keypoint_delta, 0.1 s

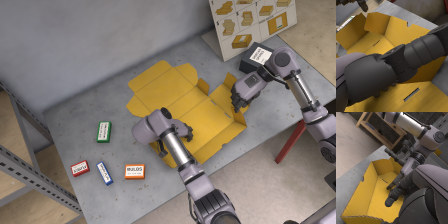R 188 915 539, -23 97 -7, -83 -23 -50, 12, tips 15 27 124, 22 66 126, 5 43 74, -11 40 66, -27 37 60. L -38 1012 448, 1 100 -2, -85 0 -53, 58, tips 123 -11 37, 24 -83 125, 5 -84 124, -14 -81 122, -37 -92 108. Base. Camera 1028, -7 86 50, 100 8 0

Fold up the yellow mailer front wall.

R499512495500499500507502505t500500500i500500500m500500500r500500499l500500500 L502519495498495488489503484t501500500i500498501m500508503r500500500l499500500 B500500500
